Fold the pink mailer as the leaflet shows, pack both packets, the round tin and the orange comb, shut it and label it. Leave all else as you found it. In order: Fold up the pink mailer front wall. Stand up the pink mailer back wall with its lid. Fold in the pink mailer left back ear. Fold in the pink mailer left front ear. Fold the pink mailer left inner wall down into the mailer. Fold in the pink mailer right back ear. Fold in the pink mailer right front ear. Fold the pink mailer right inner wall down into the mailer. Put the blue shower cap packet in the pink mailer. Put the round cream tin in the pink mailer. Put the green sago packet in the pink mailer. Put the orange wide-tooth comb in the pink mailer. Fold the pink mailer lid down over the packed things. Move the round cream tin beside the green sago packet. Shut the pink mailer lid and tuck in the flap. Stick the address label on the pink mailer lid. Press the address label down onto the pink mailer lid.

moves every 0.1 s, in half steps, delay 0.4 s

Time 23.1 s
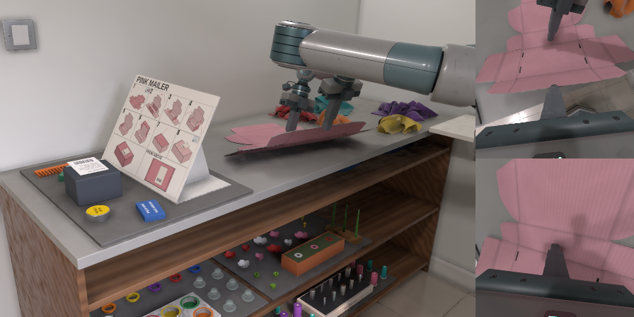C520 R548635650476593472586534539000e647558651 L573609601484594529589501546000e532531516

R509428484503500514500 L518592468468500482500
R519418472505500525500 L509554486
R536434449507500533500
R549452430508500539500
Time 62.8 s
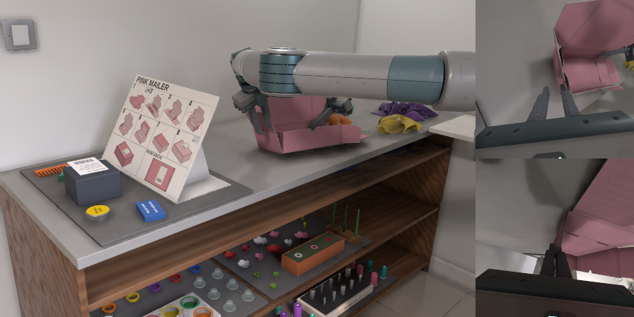C520 R570626664430555455551495414005e696570666 L523609605528587541578455543035e524542495

R499504515500500498500
L466448483514494507500
L494476483505496503497
hold
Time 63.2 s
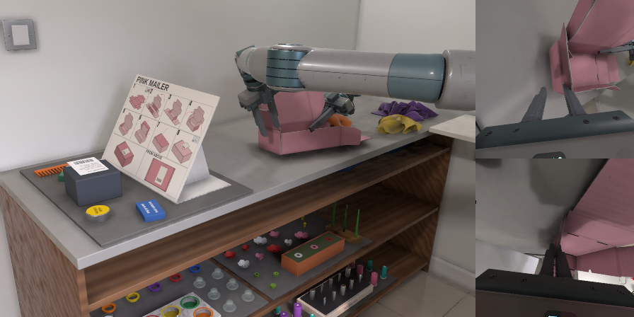C520 R570626662428555457549497413003e696570666 L530613609531590530578458546045e527544507

hold
hold
R504504499
hold
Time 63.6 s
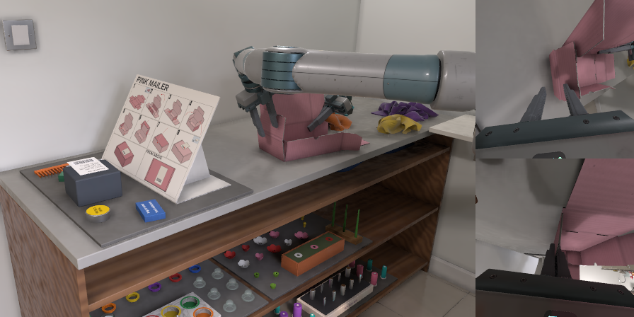C520 R569626664429555457549496413002e696569666 L527611609530589534578457545046e526542503

hold
L487500488505508505503
L473504477511514512490
L457512460518514517500
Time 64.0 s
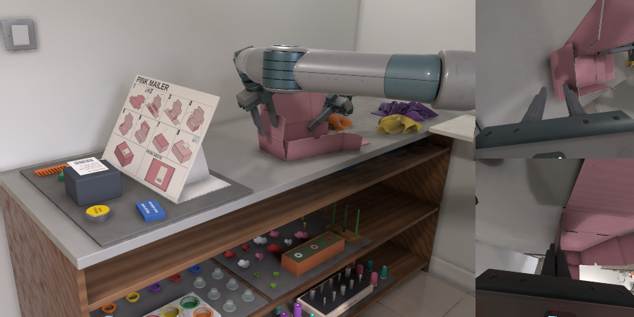C520 R569626664429555457549495413002e696569666 L527611609529589534578457546043e526542502

L450524449523508520475
L451536441527502523500e479524400
L459544439528498525491
L481538439526496525500
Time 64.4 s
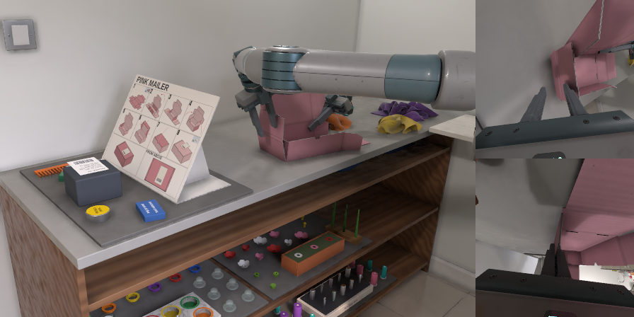C520 R569626664429555457549496413002e696569666 L525611608528589535580458543041e525543501

L505528438522496526495
L525514435520494526500
L535502435519494525500
L538464449517492521500
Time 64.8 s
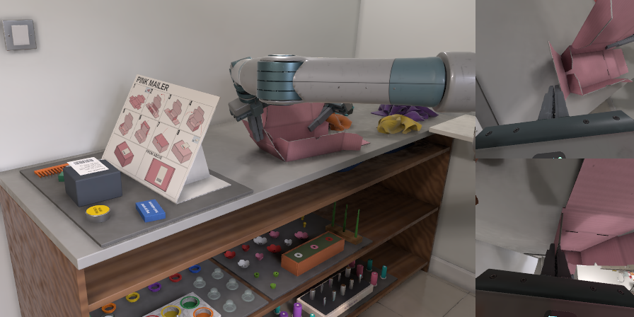C520 R569626664429555457549496413002e696569666 L517616599519587546586463535003e522546485

R502504498 L537426470516490519500
R498506492500498500500 L543402499514488519500
R497506484500494500500 L550402526512486518500
R493508477500492500500 L553422558512486518500
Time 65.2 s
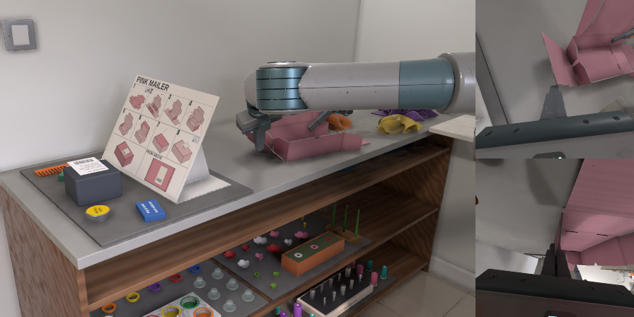C520 R569626664429555457549496413002e696569666 L519620589505582556590472534000e521546468

R490510473500492502500 L546448584512486518500e496494589
R488510472500492502500 L519480602512486520500e498512607
R488512472500492502500e484516493 L494502606512486518500e502524608
R491512475e481514496 L482510579509490512500
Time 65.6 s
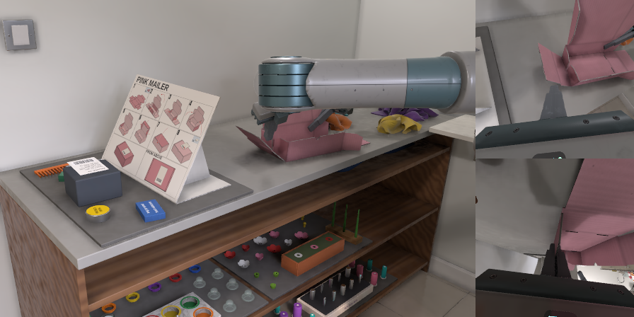C520 R569626663429555456550496413002e696569666 L526607587492577563590479537000e521542461

R494512481498496500500
L493502514503498504500
hold
hold
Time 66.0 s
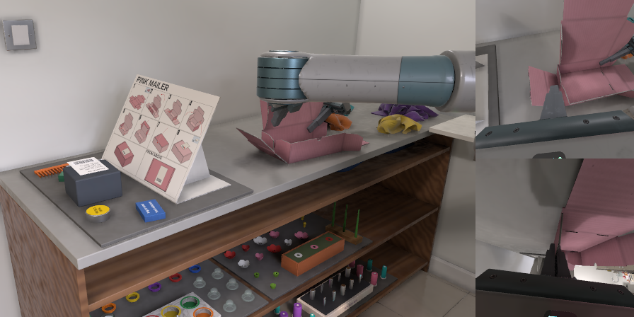C520 R568626660431555454554496416002e693570666 L530602601479572566589486543000e521542475

hold
L521494520497494507500
L542488542492486512500
L551486567489480517500
